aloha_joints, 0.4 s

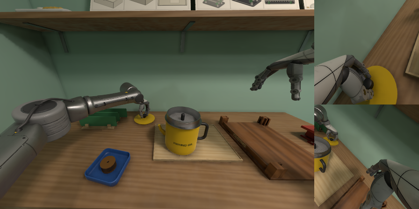R joints 0 96 54 112 101 -104 28, 409 -538 292, 0 0 -100, 100 0 0, 104, tips 9 -10 133, 25 112 135, 7 113 135, -11 113 131. L joints 97 24 -82 64 90 -51 19, 794 -95 38, 1 0 -100, -71 70 0, 28, tips 14 -24 134, 26 -68 135, 6 -69 135, -11 -43 71. Torso joints 557. Base. Head -14 24. Camera 145 -25 410, 88 -22 -41, -24 -97 0
[1.700, 0.419, -1.426, 1.122, 1.575, -0.886, 0.323, 0.27, 0.014, -0.024, 0.134, 0.026, -0.068, 0.135, 0.006, -0.069, 0.135, -0.011, -0.043, 0.071, 0.007, 1.680, 0.950, 1.958, 1.771, -1.820, 0.493, 1.00, 0.009, -0.010, 0.133, 0.025, 0.112, 0.135, 0.007, 0.113, 0.135, -0.011, 0.113, 0.131, 0.557, 0.000, 0.000, 0.000, -0.243, 0.419]

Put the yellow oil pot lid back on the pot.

[1.700, 0.420, -1.426, 1.123, 1.576, -0.886, 0.323, 0.11, 0.015, -0.030, 0.133, 0.026, -0.063, 0.135, 0.006, -0.066, 0.134, -0.011, -0.043, 0.070, 0.007, 1.680, 0.950, 1.959, 1.771, -1.820, 0.493, 1.00, 0.009, -0.010, 0.133, 0.025, 0.112, 0.135, 0.007, 0.113, 0.135, -0.011, 0.113, 0.131, 0.557, 0.000, 0.000, 0.000, -0.246, 0.421]
